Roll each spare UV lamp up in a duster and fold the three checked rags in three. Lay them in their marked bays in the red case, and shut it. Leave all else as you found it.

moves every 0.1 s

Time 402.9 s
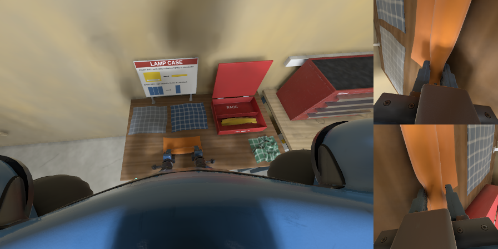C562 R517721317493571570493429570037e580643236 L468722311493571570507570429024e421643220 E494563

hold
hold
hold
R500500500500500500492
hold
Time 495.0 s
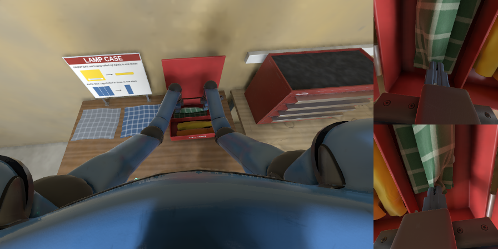C562 R534694385500600501490499599002e545633305 L483694380500600501510501401002e461625303 E494563

R500501498
hold
hold
hold
hold
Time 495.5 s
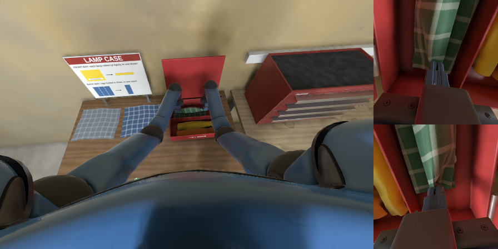C562 R534694385500600500490500599002e545633306 L483694380500600500510500401002e461624304 E494563

R500504498 L501504498499500500500
R500508496498500500500 L501508497498500500500
R500510495497500499500 L500509496498500500500
R501510496498500499500 L500510495498500500500
R500510496498500500500 L500510495498500499500
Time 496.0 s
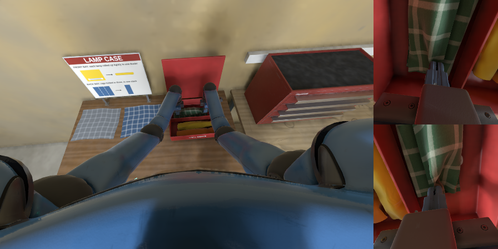C562 R535698383501600496490504599002e545633306 L483698378500600496510496401002e462624304 E494563

R500508496498500500500 L500508496498500499500
R500504497 L500505498498500500500
R500501499
hold
L500499499
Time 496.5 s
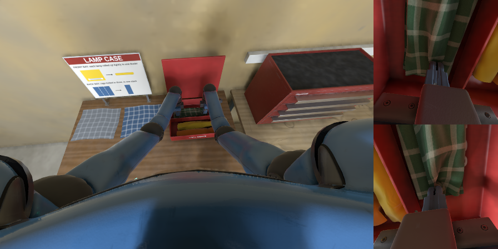C562 R535700382501600495490505599002e545632306 L483700377501600494510494401002e462622306 E494563

hold
hold
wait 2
L500500500
R500502500 L500502500
R500504500 L500503500
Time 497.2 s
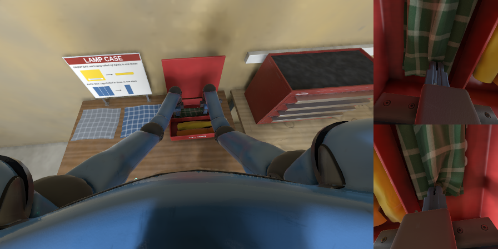C562 R535701382501600495490505599002e545632307 L483701377501600494510494401002e462622306 E494563

R500504500 L500504500
R500503500 L500504500
R500504500 L500504500
R500505499 L500504499
R501505499 L500505499
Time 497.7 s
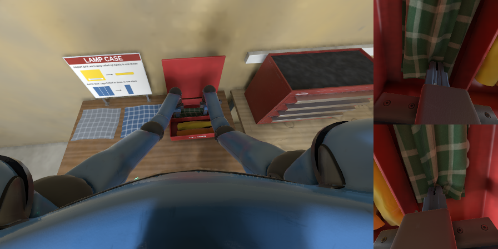C562 R535703382501600495490505599002e545632307 L483703377501600494510494401002e462621307 E494563

R500497501 L500498501
hold
hold
L500500499
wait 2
R497500499 L496499498
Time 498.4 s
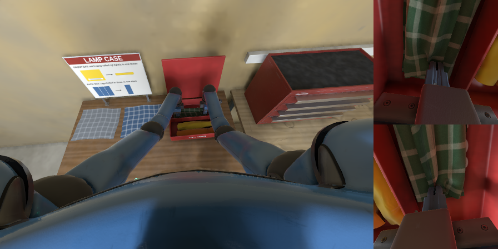C562 R534702383501600495490505599002e545632307 L483702377501600494510494401002e462621307 E494563

R495500498499500500500 L493499498
R496501498 L495501499
R498502500 L498502500
hold
hold
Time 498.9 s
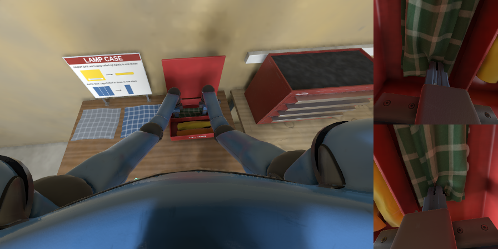C562 R533703382501600494490506599002e544632308 L481703377501600494510494401002e461623306 E494563

hold
R500500497500500500510 L500500498501500500510
R500500496500500500514 L500500496501500500514
R500500496 L500500495
R501500496500500500520 L501500496500500500520
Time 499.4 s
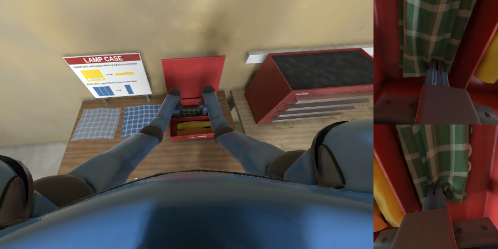C562 R533703381501600494490506599005e544633306 L481703376501600495510495401008e461625303 E494563

R501500496 L501500496
R501500496500500500508 L500500496499500500505
R500500496 L500500497
R500499497 L500499497
R500499499500500500497
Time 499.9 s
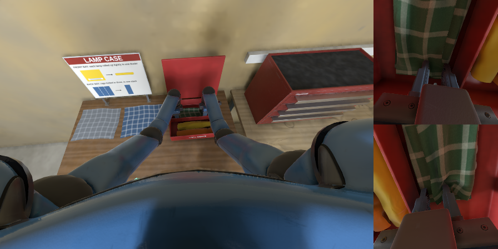C562 R533703379501600495490505599028e545634304 L481703374501600495510495401026e461626302 E494563

R500500499500500500490
R500500500500500500490
R500500500500500500490
hold
R500500499500500500509 L500500500
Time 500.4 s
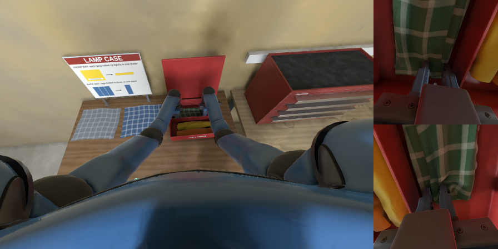C562 R533703379501600495490506599018e545634304 L481703374501600495510495401026e460626302 E494563

hold
hold
hold
R500492501 L500493500501500500500
R500484501501500500500 L500485501
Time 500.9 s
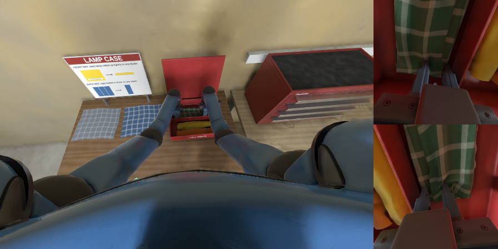C562 R533701379501600495490505599027e545634303 L481701374501600495510495401026e460627301 E494563

R500479501503500500500 L500479501502500501500
R500477500504500500500 L500476500504500501500
R500474501505500501500 L500474500506500501500
R500473502507500501500 L500473502507500501500
R500474502507500501500 L500474502507500501500
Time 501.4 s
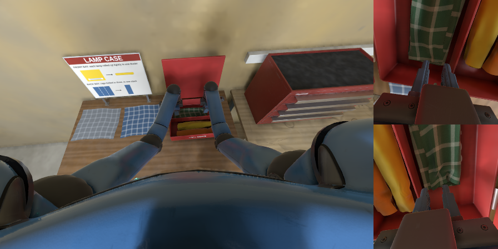C562 R533687380499600505490495599027e545637299 L481687375499600506510506401026e460631296 E494563

R499475502507500501500 L500476501507500500500
R500479501506500501500 L500479501506500500500
R500483501505500500500 L500483501504500501500
R500490500 L500490501502500501500
hold
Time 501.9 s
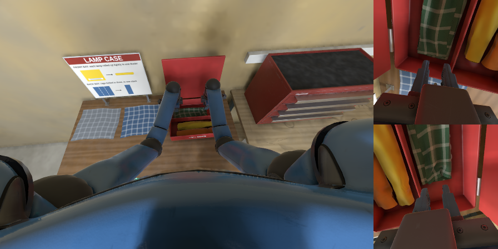C562 R533678381499599514490486599027e546639296 L481678375498599514510514402026e460634292 E494563

hold
hold
R499499499 L498499499500499499500
R498499498500499500500 L497498498500497499500
R498499497501498500500 L496497497500496500500
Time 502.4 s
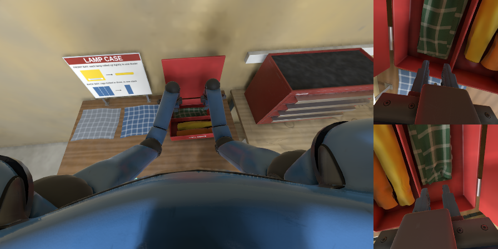C562 R533678380499599514489486598027e546639296 L481678375499599514513514402026e459634292 E494563

R498498496501498500500 L495497496500496500500
R497498496500498500500 L495498496499495499500
R497498496500498500500 L494498496499495499500
R497498495501498500500 L494498496500495500500
R497498495501498499500 L494498495499494500500
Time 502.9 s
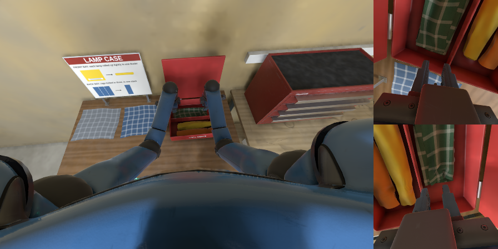C562 R531677378498599515485485598027e545640293 L478677373498599513523513403026e458635290 E494563

R496498495500498499500 L494498495499494499500
R496498494500497500503 L493498495500494499503
R496498494500497500500 L492499494499494499500
R496498494501497500500 L492499493499493499500
R495498494501497500500 L492498494499493499500
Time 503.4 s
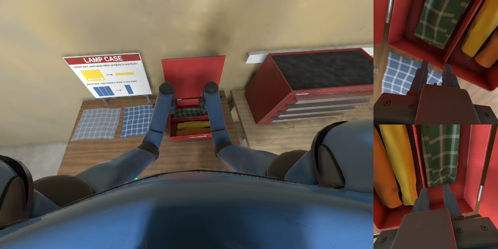C562 R529676375498599516480484597030e545641291 L473676369499599511535511407029e456637288 E494563

R495499493501498499500 L492499494499493499500
R495499493500498499500 L492499493499493499500
R494499493500497500500 L491500492499493500500
R494498493501497500500 L491500492499492500500
R494499493501497499500 L491499492499491499500
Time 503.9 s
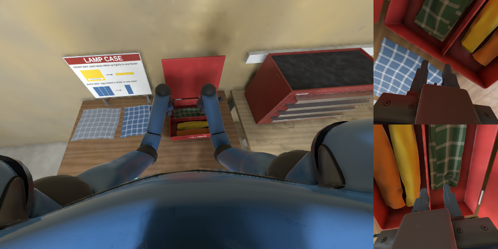C562 R526676371498599517475483595030e544643287 L469676366499600509548509413029e454638285 E494563

R493500492500496499500 L490500492499489499500
R493500492500495500500 L489500491499486499500
R492500491500495500500 L488501490499484499500
R492500491500496499500 L487502489499483499500
R492499490500496499500 L486503487498482499500
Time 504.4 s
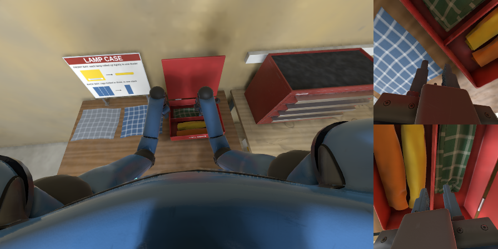C562 R522676366498599517466484593030e544644284 L462676360498600507571506430029e451641281 E494563

R491499490500495499500 L486502487498482499500
R490500490500495499500 L485503487498482499500
R491500491500495499500 L486504487499482499500
R491500490500495499500 L487505487499482499500
R490500490500495500500 L488505488498482500500
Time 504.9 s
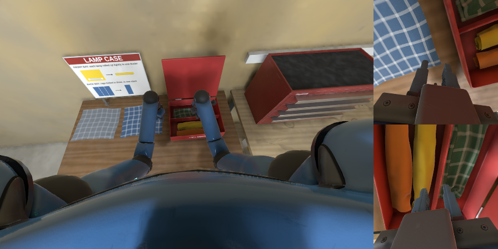C562 R516676361499599517457484589030e543645280 L454679353499600503591502459029e448643275 E494563

R490500491500495500500 L489505489498483500500
R491500491500495499500 L490505490499483499500
R492500491500496499500 L493505492499483499500
R492500492500496499500 L495506494498483499500
R492499492500496499500 L497506495499487499500
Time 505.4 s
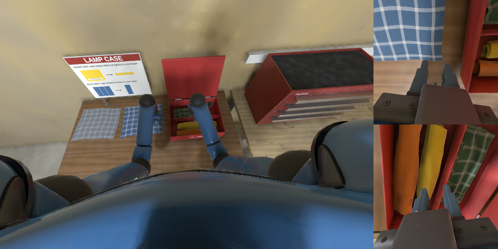C562 R511676356499599517449485585030e542646278 L450682349500600500600500490029e446645272 E494563

R492499493500496500500 L498506496500492500500
R493500493500496500500 L499507497500495500500
R494501493500496499500 L500508498500496500500
R493501494500496499500 L500509498500497500500
R493500494500497500500 L499509497500497500500
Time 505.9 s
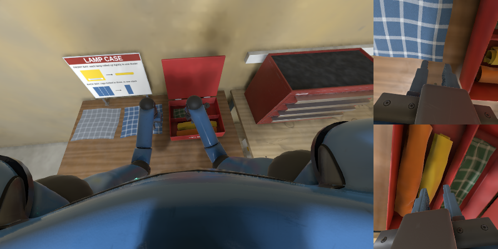C562 R507676353499599517443485581030e542646276 L450686347500600500600500499029e446645269 E494563

R494500494500497500500 L499509498500497500500
R494501494500497500500 L500509498500497500500
R495501495500497499500 L500509499500497500500
R495500496500497499500 L500509499500497500500
R495500496500497500500 L500509499500497500500
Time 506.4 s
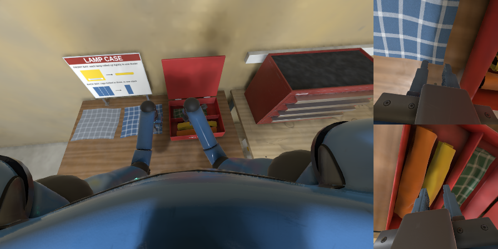C562 R504676350499599517438486578030e541646274 L449692346500600500600500505029e446646268 E494563

R495501496500498500500 L500510499500497500500
R496501496500498500500 L500509499500498500500
R496501496500498500500 L499508499500498500500
R497500497500498499500 L500507499500498500500
R497500497500498499500 L500506500500498500500
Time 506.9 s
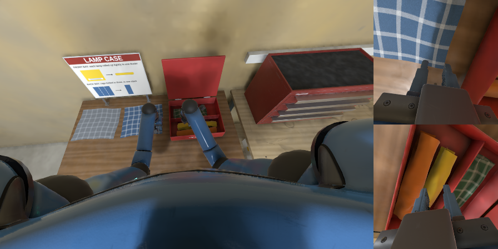C562 R502677348499599517435486575030e541646273 L449696346500600500600500510029e446646267 E494563

L500504500
L500501500
hold
hold
L501505500
L501511500
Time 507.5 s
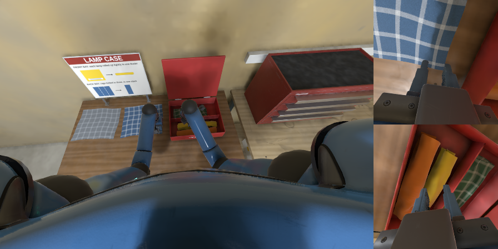C562 R502677347499599517435486575030e541646273 L449698346500600500599500510029e446646267 E494563

L501513500
L501512500
L501507500
L501502500
hold
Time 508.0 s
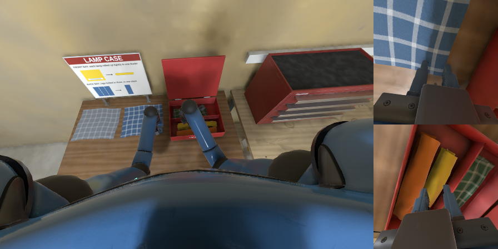C562 R502677347499599517435486575030e541646273 L450703346500600500599500510029e446646266 E494563

hold
hold
L500503500
L500507500
L500508500
L500506500
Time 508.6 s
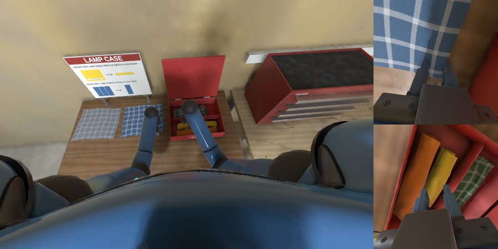C562 R502677347499599517435486575030e541646273 L450705346500600500599500510029e446646266 E494563

hold
hold
L500502499
hold
hold
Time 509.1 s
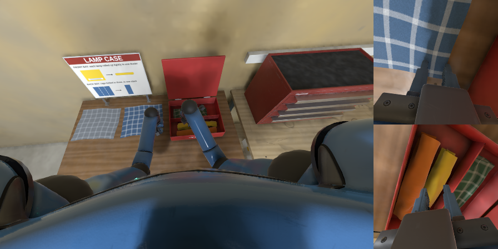C562 R502677348499599517435486575030e541646273 L450705346500600500599500510029e446646266 E494563

L500501499
hold
hold
hold
R500500500 L500502499500500500490
L500502499500500500490
L500501499500500500490
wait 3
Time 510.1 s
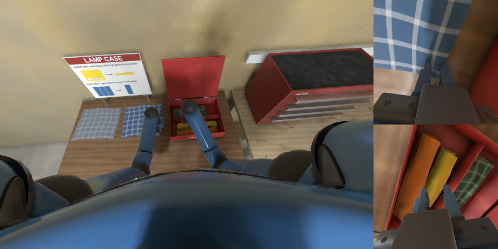C562 R502677348499599517435486575030e541646273 L450705346500600500599500510020e446646266 E494563

L500502500500500500492
hold
L499501499500500500503
hold
L500502500499500500496
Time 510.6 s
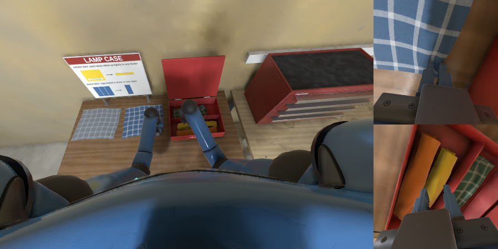C562 R502677348499599517435486575030e541646273 L450705346500600500599500510012e446646266 E494563

hold
L500501500500500500496
hold
L500502499
hold
L500502499500500500495
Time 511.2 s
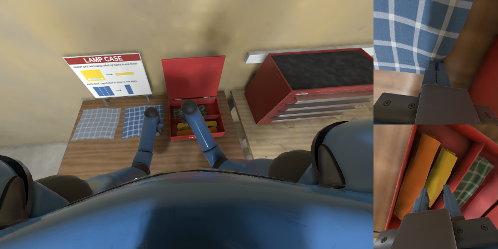C562 R502677348499599517435486575030e541646273 L450705346500600500599500510006e446646266 E494563

hold
hold
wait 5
L499496496500501500500
L498492491499502500500
L498489488499503500500
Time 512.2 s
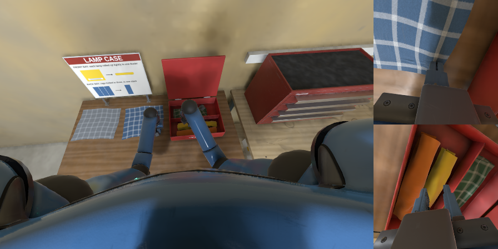C562 R502677347499599517435486575030e541646273 L450704344500600500600500509001e446647264 E494563

L497489486500504500500
L496493485500504500500
L496496482500503500500
L495497480500503500500
L493498478499503500500
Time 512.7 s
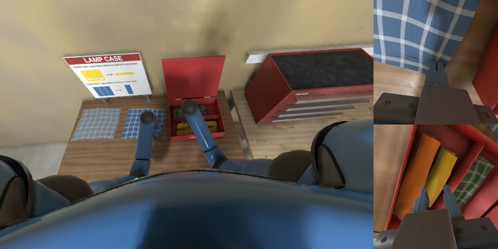C562 R502677347499599517435486575030e541646273 L447700335500600500600500502001e445648256 E494563

L493498476499503500500
L493498475500503500500
L492499474500504500500
L491499473500504501500
L491500472500503501500
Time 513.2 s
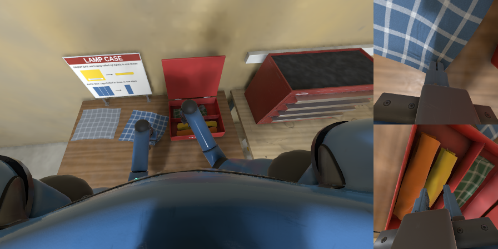C562 R502677347499599517435486575030e541646273 L443699321500600500600500495001e445649242 E494563

L491500473500503500500
L491500474500504500500
L491500474500504500500
L492501474500504500500
L492501475500504500500
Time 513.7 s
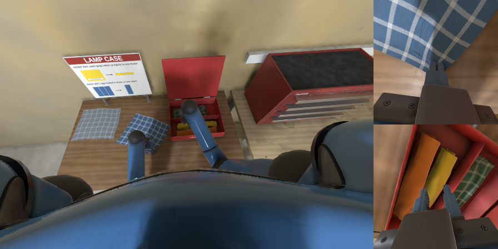C562 R502677347499599517435486575030e541646273 L438699306500600500599500488001e447647227 E494563

L492501476499503501500
L492502477499503501500
L492502478500503500500
L493502480500503500500
L494502481500503500500
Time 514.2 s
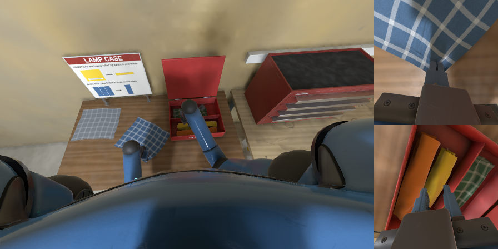C562 R502677347499599517435486575030e541646273 L434700294500600500598500482001e451645216 E494563

L494502483500502500500
L494502485500502500500
L495501488500502501500
L498500493
L500500498
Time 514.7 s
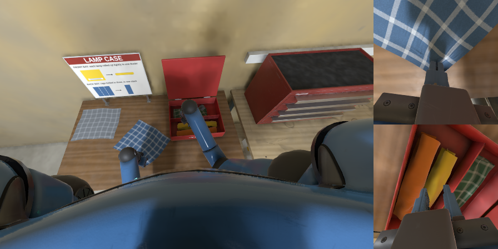C562 R502677348499599517435486575030e541646273 L431701287499600500598500479001e455642211 E494563

hold
hold
R495500495 L497500501500503500500
R490500490499500500500 L494500501500505500500
R486500488498501500500 L493500502500506500500
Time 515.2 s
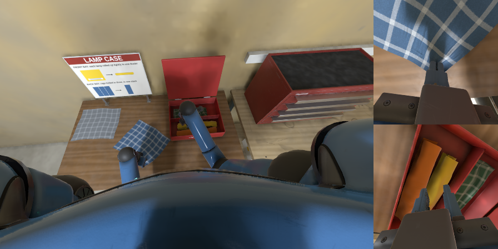C562 R499677345499599516435487575030e541647272 L430701287500600500597500474001e456642211 E494563

R484501486498501500500 L492501503500507500500
R482502485498500500500 L491501503500508500500
R481503484497500500500 L491500503500509500500
R479503483497501500500 L490500503500509500500
R478503483497501500500 L489501504500510500500
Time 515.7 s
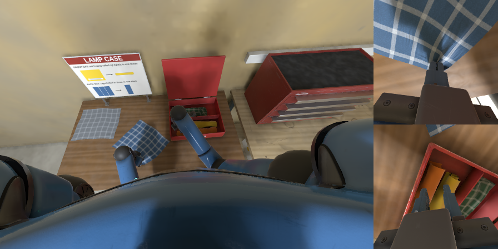C562 R488679336499599511436491576030e538646272 L424702289500600500591500459001e457644215 E494563

R477503483497501500500 L489501504500510500500
R476504483497501500500 L489500503500510500500
R476505483497501500500 L489500504500510500500
R476505484497501500500 L489501504500510500500
R476505485497501500500 L489501504500511500500
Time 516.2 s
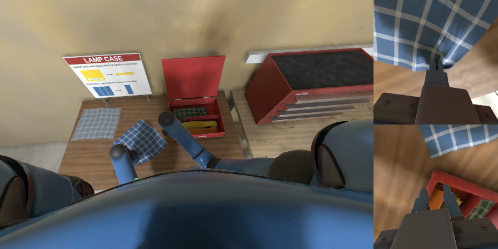C562 R475681327500600506437495578030e533645272 L418702291500600500581500442001e457645221 E494563

R477506486497501500500 L489500504500510501500
R477507487 L490500503500509501500
R478507488498500501500 L491500503500509500500
R480507489497500500500 L491500503500509500500
R482507490497501500500 L492501503500508500500
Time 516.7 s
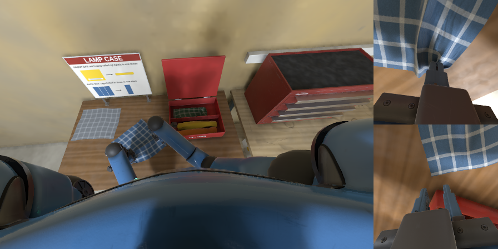C562 R463685320501600501438499579030e527643273 L413703293500600500570500428001e456646226 E494563

R485507492 L493501502500506500500
R487505494499500500500 L494500502500505500500
R493502496
hold
R500500500
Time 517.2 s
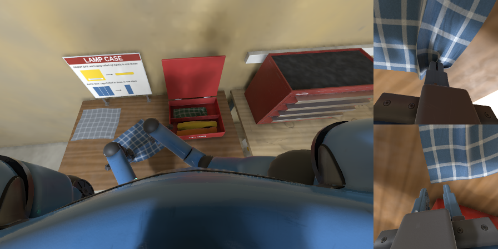C562 R459687318501600500439500579030e524642274 L411703294500600500566500424001e456647228 E494563

hold
R500500500
R498506499
R496512499500501500500
R496517499500502500500
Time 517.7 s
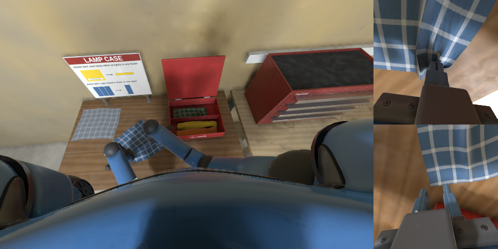C562 R457691318501600500439501580030e523642274 L411703294500600500566500425001e456647227 E494563

R497519498500502501500
R498521498500502501500
R499521499
R499518500
R500514500
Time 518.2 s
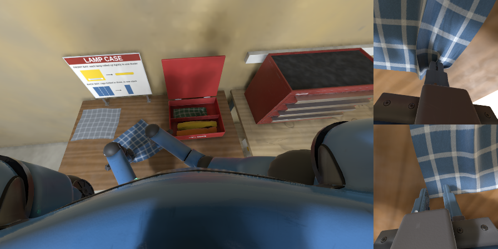C562 R456702317500600500441500581030e523642273 L411703294500600500566500425001e456647227 E494563

R500508500
hold
hold
hold
R500501500
R500504500
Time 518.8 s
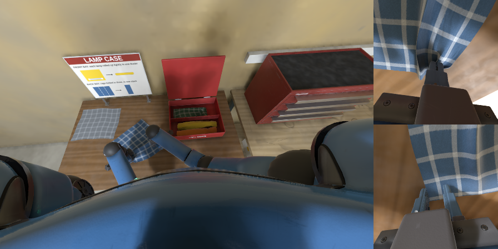C562 R456703317500600500441500581030e523642273 L411703294500600500566500425001e456647227 E494563

R500506500
R500507500
hold
hold
R501501500
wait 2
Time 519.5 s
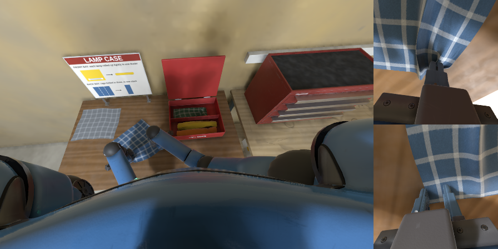C562 R456705317500600500441500581030e523642274 L411703294500600500566500425001e456647228 E494563

hold
R501502500
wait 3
R501502500500500499490
R501502500500500499490
R501502500500500500490
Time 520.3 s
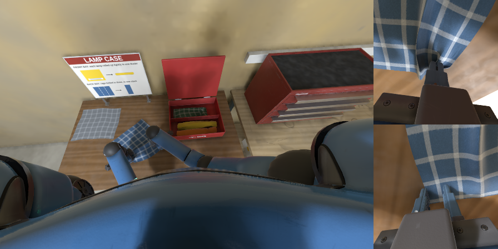C562 R456705317500600500441500581022e523642274 L411703294500600500566500425001e456647228 E494563

hold
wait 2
R501502499499501500492
hold
hold
R501502500500500499504
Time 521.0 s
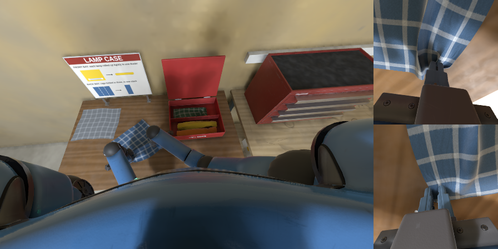C562 R456705317500600500442500581013e523642274 L411703294500600500566500425001e456647228 E494563

hold
hold
R500502500500500500495
hold
hold
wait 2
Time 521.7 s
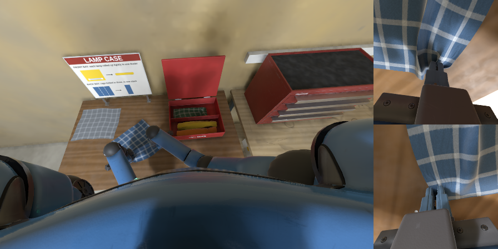C562 R456705317500600500442500581009e523642274 L411703294500600500566500425001e456647228 E494563

hold
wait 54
R500500500
R501501500
hold
hold
